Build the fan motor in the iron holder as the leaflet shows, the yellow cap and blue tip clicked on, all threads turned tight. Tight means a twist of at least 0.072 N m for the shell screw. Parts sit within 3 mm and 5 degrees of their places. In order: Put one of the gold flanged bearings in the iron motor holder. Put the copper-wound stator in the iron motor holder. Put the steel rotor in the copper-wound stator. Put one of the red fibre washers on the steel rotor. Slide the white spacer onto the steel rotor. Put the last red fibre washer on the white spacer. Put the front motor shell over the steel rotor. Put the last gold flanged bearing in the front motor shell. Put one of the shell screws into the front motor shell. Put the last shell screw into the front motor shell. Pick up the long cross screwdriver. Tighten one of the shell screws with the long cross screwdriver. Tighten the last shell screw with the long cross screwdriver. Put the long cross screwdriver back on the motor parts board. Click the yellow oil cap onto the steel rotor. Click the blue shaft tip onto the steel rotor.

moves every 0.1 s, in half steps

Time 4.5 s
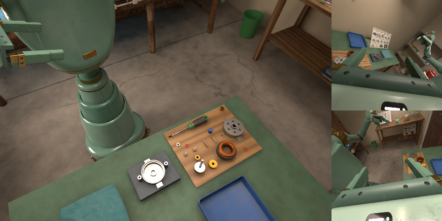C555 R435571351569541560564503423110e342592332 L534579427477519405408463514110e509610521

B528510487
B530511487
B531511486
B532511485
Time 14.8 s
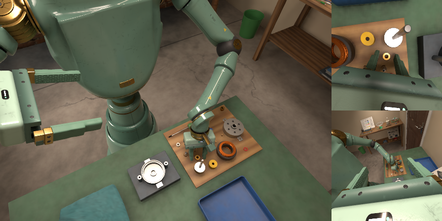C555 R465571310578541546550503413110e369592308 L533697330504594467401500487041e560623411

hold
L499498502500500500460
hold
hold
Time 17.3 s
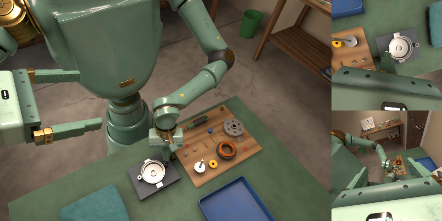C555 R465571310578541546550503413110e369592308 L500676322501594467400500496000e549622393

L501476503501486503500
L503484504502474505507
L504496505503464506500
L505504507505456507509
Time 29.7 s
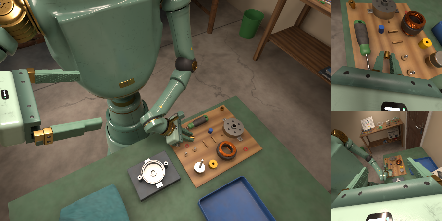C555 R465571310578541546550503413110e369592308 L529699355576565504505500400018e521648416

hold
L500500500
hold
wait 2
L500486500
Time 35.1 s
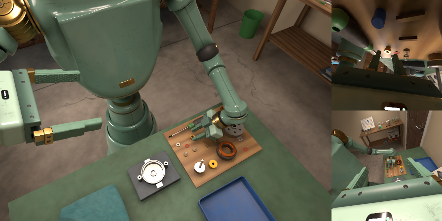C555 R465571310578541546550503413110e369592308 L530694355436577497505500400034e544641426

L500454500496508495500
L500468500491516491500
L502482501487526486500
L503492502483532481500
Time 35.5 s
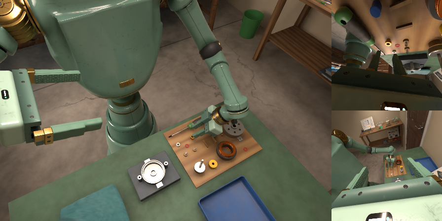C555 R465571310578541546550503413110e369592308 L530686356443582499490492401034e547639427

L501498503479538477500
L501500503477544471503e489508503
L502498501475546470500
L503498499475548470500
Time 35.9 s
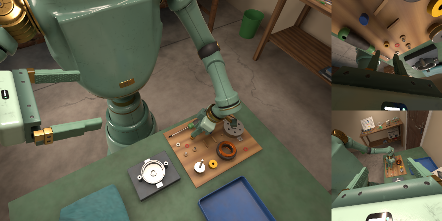C555 R465571310578541546550503413110e369592308 L530686356461592500457482411037e546640428

L503498499475548470500
L503496499475548470500
L503496499474546469500e487510520
L501496498475546468500
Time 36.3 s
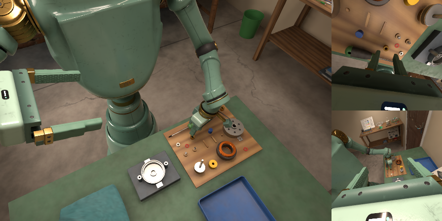C555 R465572310578541547550503413110e369592308 L531686356482598492426481436037e544641431

L500496496475546470503
L502496497477546471500
L502496497478540474500
L501496498480534478500e497500526
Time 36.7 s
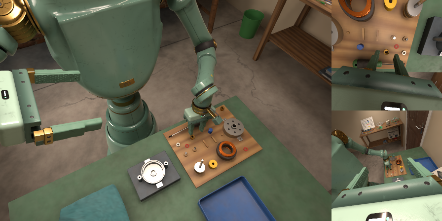C555 R465571310578541546550503413110e369592308 L532685355497598481408489462040e543642436

L497498498485528482500
L496504500486526483500
L493512501489518487500
L490516501492512493500
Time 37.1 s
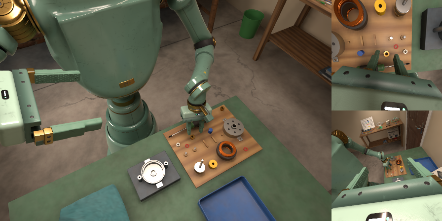C555 R465571310578541546550503413110e369592308 L531686354504596471402498480040e543642441

L493512501
hold
L499500502500500500500
hold
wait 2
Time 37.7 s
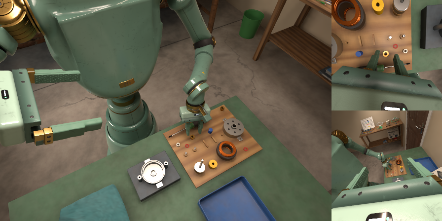C555 R465571310578541546550503413110e369592308 L530687355505595469402499483040e543642442

L500510500
L500522500
L500536500501500498500
L500540500
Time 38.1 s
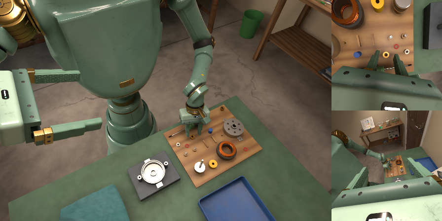C555 R465571310578541546550503413110e369592308 L530691354505595470402499483040e542642442

L499532502
L499520502e491504504
hold
hold
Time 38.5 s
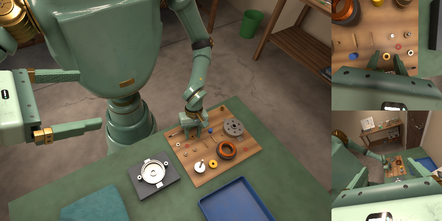C555 R465571310578541546550503413110e369592308 L530697355505595470402500483040e541643442

hold
L500500500500500500460
hold
hold
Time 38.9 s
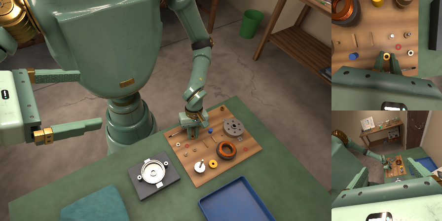C555 R465571310578541546550503413110e369592308 L530697354505595470402500483018e541643442

hold
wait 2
L500488500
L498474499
L490456492
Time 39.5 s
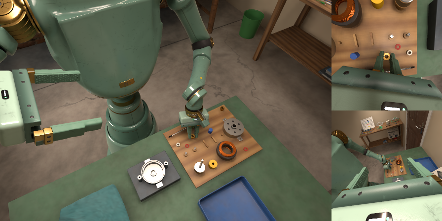C555 R465571310578541546550503413110e369592308 L530694354505595470402500483018e541643442

L482448483500502500500
L466454470500504500500
L453468458500506500500e471516449
L434478445500508500500e456520435
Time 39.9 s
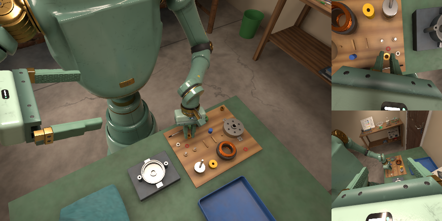C555 R465571310578541546550503413110e369592308 L523686349504595470401500485018e538644435

L422480434500510500500e450516422
L414480425500510500500e446508413
L412480424498510499500e444500412
L418482429498510499500e446496420
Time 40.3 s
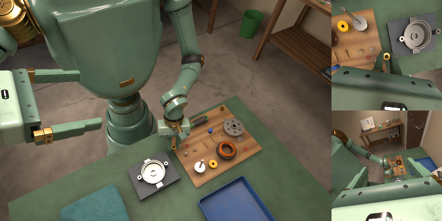C555 R465571310578541546550503413110e369592308 L508682335503595470400500491018e527646417

L426486436497508501500e452490430
L434494445499508502500e458488440
L444502453
L459508466498504499500
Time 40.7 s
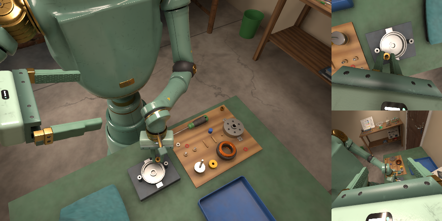C555 R465572310578541546550503413110e369592308 L493680322501595470400500497018e518644403

L475510479
L490508492
L498502499499500502500
hold
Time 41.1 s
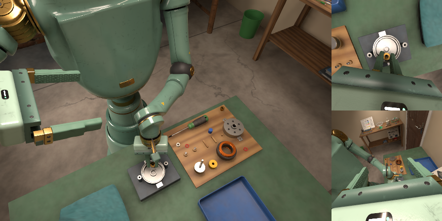C555 R465571310578541546550503413110e369592308 L488682318501595469400500499018e516643401

hold
L501506494
L501514487
L501518482
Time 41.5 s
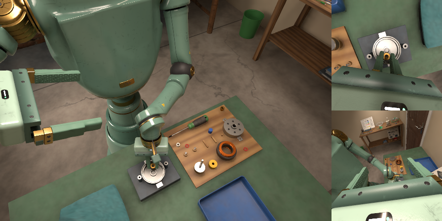C555 R465571310578541546550503413110e369592308 L488684317500595469400500499018e516642400

L501520482499500502500
L501518489
L500516496
L500514500
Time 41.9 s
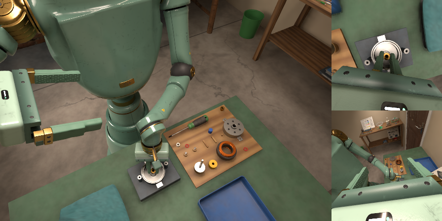C555 R465572310578541546550503413110e369592308 L489687314500595469400499499018e516641398

L499512502
L501512503
L502510501
L500506500
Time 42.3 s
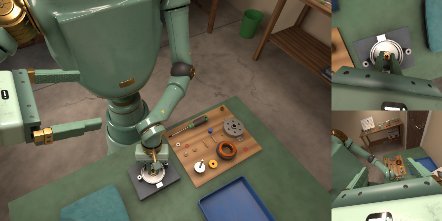C555 R465571310578541546550503413110e369592308 L489690314500595469400499499018e516641398

hold
hold
hold
L500500500500500500512
hold
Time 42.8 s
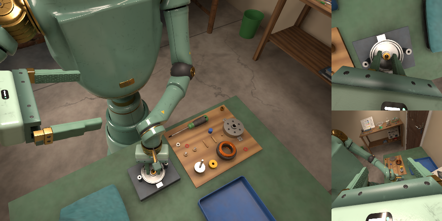C555 R465571310578541546550503413110e369592308 L489691314500595469400499499030e516641398

hold
hold
L499492502
L501482503
L503468502
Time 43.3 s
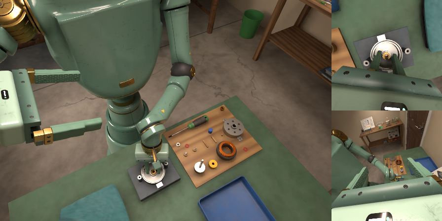C555 R465571310578541546550503413110e369592308 L489689314500595469400499499030e516641398

L506454501500498500500
L518454505500496500507
L534468512500494500500
L557484518500492500509
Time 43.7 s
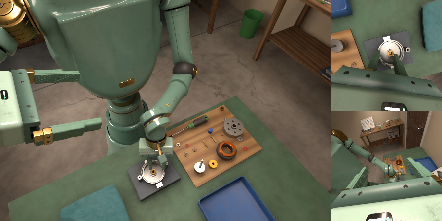C555 R465571310578541546550503413110e369592308 L494680316501595468400499496046e519642399

L576492524500488500500e533508532
L595496530500484500513e539508540
L609496535498482499500e550506546
L617496537499482497512e556500547
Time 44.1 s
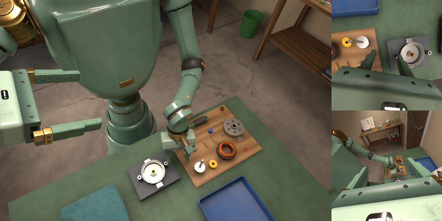C555 R465571310578541546550503413110e369592308 L512679321504595468401499486059e527643407

L620496539501480498500e556496547
L618496538500480500513e554492546
L618496538498480499500e553488545
L615496536498482499510e547486542
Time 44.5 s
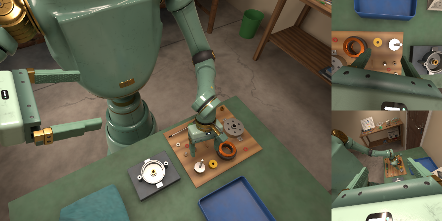C555 R465571310578541546550503413110e369592308 L540678330510594468405500470094e539642418

L605498533501484498500
L593502531501486498506
L581508527500488500500
L564512522498492499500
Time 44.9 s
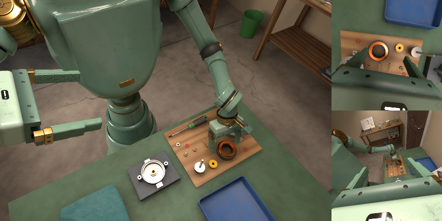C555 R465571310578541546550503413110e369592308 L559679337512594469408499461099e547638425

L542514514
L523510508501498498500
hold
hold
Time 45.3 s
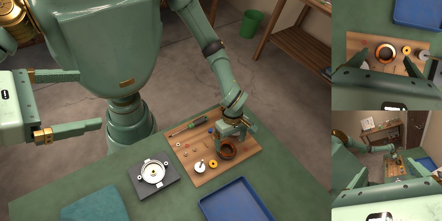C555 R465571310578541546550503413110e369592308 L563681338514594470408500460099e549637427

hold
L499500502
hold
L500506500
L500514500
L500530500499500502500e487510502
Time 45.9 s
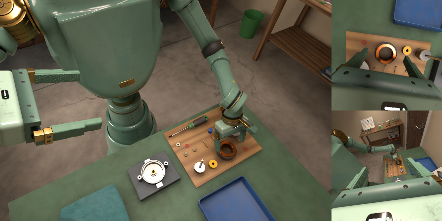C555 R465571310578541546550503413110e369592308 L563682338514594470408501460099e549637427

L500546500
L498550499
L499540502498500499500
L499528502
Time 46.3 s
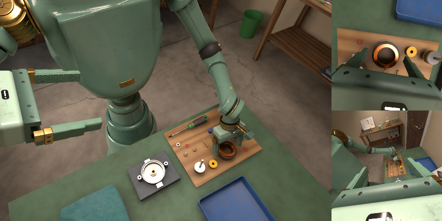C555 R465571310578541546550503413110e369592308 L563692338513594469408500460099e546639427

L499520502
L500510500
L500504500
hold
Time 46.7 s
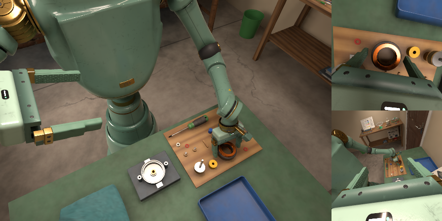C555 R465571310578541546550503413110e369592308 L563695338513594469408500460099e546640427

hold
L499498502500500500460
L499498502500500500460
L500500500500500500460
L500500500500500500490
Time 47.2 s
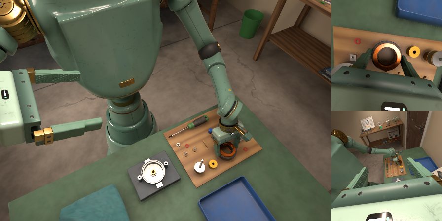C555 R465571310578541546550503413110e369592308 L563695338513594469408500460080e546640427

L500500500500500500490
L500500500500500500490
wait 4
L500488500
L500472500
L501444498
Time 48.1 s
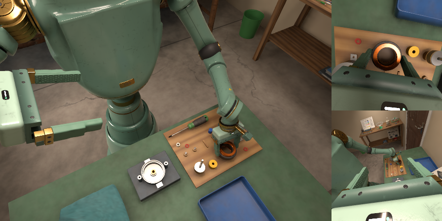C555 R465572310578541546550503413110e369592308 L563693338513594469408500460080e547639427

L500420500
L502400501e516486495
L500394500e516486488
L493400496500502500500
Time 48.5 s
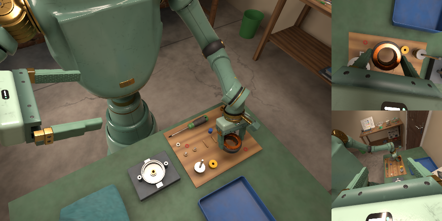C555 R465571310578541547550503413110e369592308 L563674338513594469408500460080e550637426

L479412493500504500500
L457430487498508499500
L435454482498512499500
L418480479500514500500e475510468
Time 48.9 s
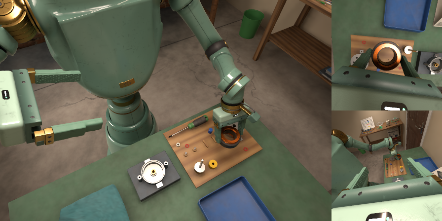C555 R465571310578541546550503413110e369592308 L557661336512594468407500464080e551635421

L408498476500516500500e463518468
L395510474500518500500
L385514473499520502500
L380514472499520502500
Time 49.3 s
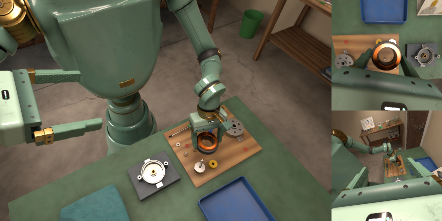C555 R465572310578541546550503413110e369592308 L533663330508594467403500477080e543638414

L379516471499520502500e442516463
L381514471498522499500e439514462
L383514472498522499500e442510463
L395516476499518502500e450506466
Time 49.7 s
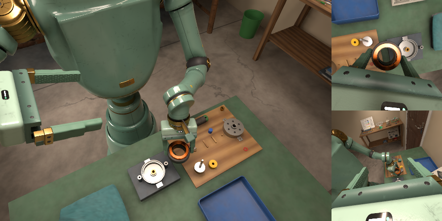C555 R465572310578541546550503413110e369592308 L509667323503594466400501492080e531641406

L406518480499516502500e456502471
L422524484499512502500e463502480
L439528487499508502500
L458528493
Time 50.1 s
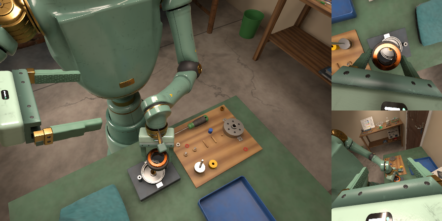C555 R465572310578541546550503413110e369592308 L493672320500594466400500501080e523641400

L477522496
hold
L499500502
hold
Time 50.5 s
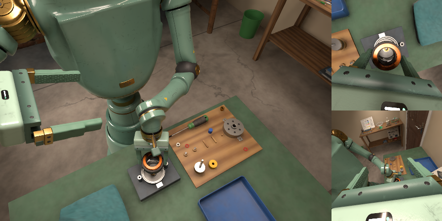C555 R465571310578541546550503413110e369592308 L488676319499594466400499502080e521641400

hold
L501502494
L502508485
L499516481498502499500
